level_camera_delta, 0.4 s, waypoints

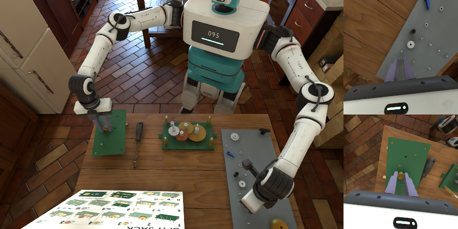R -313 702 408, 0 100 -6, 99 1 11, 23. L 257 766 122, 0 100 0, 79 0 61, 19. Base. Camera 812, -3 83 56, 100 3 0

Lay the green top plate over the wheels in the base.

R624442499500444499477 L500500500
